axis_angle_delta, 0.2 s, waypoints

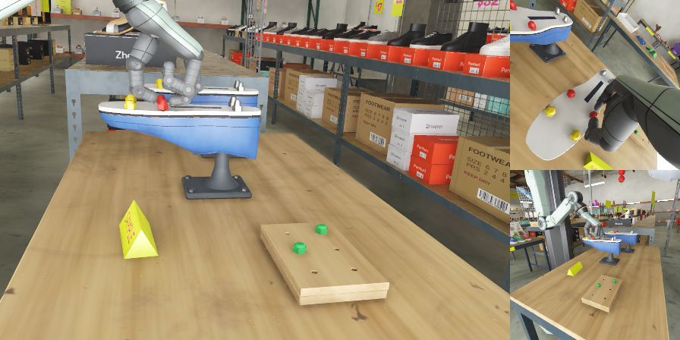R 211 390 164, -2 -14 -99, 19 97 -14, 9, tips 23 37 128, 24 76 131, 8 54 83, -13 50 74. Base. Camera 932 64 297, -77 56 -29, 57 82 6

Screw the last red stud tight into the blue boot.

position: 0.1 0.1 0.0; rotation: 0.00 0.00 1.00 18.0; thumb: -0.1 0.0 0.0; index: 0.0 0.0 0.0; middle: 0.0 -0.1 0.5; ring: 0.0 -0.1 0.5
base: 0.0 0.0 0.0
